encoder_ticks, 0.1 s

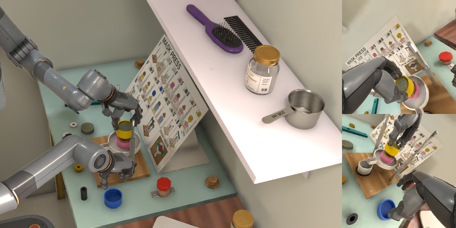R joints -19 34 -26 123 15 -53 9, 409 -188 86, 0 1 -100, 90 43 0, 68, tips 17 4 123, 27 89 125, 6 89 124, -13 41 66. L joints 23 13 -60 102 -10 -93 76, 481 -32 158, -1 2 -100, -98 -18 1, 45, tips 16 -13 124, 26 -75 125, 6 -75 125, -13 -41 60. Torso joints 762. Base. Camera 139 -1202 1350, 29 67 -68, 94 -32 8
1829,2429,1749,3452,2222,1444,2146,68,17,4,123,27,89,125,6,89,124,-13,41,66,2310,2195,1360,3206,1935,989,2909,45,16,-13,124,26,-75,125,6,-75,125,-13,-41,60,762,0,0,2048

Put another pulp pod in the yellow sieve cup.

1877,2420,1753,3429,2229,1415,2157,70,17,3,123,27,90,125,6,90,124,-13,40,66,2310,2197,1367,3222,1934,982,2904,54,16,-8,124,27,-83,125,6,-83,125,-13,-40,63,762,0,0,2048
